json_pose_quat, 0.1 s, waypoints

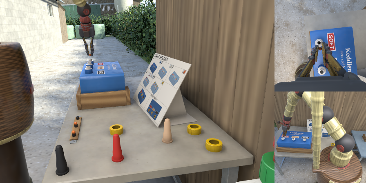R 480 577 1023, 6 36 -93, 99 -17 -1, 13. Camera 381 -933 1197, 25 92 -29, 96 -27 -4
{"arm": {"position": [0.480, 0.577, 1.023], "rotation": [0.123, -0.752, -0.631, -0.142], "gripper": 0.013}}

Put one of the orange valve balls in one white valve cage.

{"arm": {"position": [0.480, 0.604, 1.004], "gripper": 0.009}}
